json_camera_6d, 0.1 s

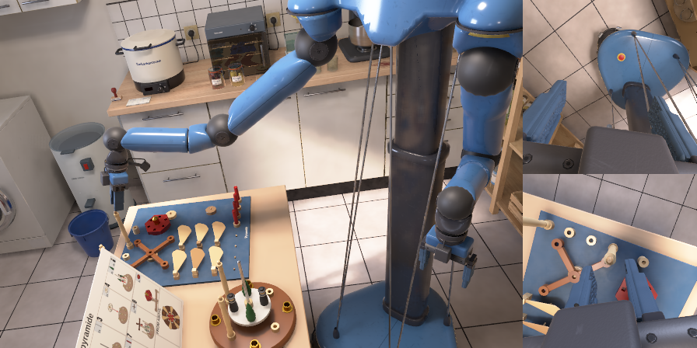R -463 95 1396, -13 89 44, -50 -44 75, 34. L 457 245 1086, 14 81 57, -75 -29 59, 94. Base. Camera 1008, -14 -81 -57
{"right": {"position": [-0.463, 0.095, 1.396], "rotation": [-0.857, 0.118, -0.502, -0.498, -0.441, 0.747], "gripper": 0.034}, "left": {"position": [0.457, 0.245, 1.086], "rotation": [-0.648, 0.508, -0.567, -0.749, -0.293, 0.594], "gripper": 0.094}, "base": [0.000, 0.000, 0.000]}

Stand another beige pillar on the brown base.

{"right": {"position": [-0.467, 0.108, 1.403], "rotation": [-0.857, 0.118, -0.502, -0.498, -0.441, 0.747], "gripper": 0.035}, "left": {"position": [0.457, 0.245, 1.086], "rotation": [-0.648, 0.508, -0.567, -0.749, -0.293, 0.594], "gripper": 0.094}, "base": [0.000, 0.000, 0.000]}
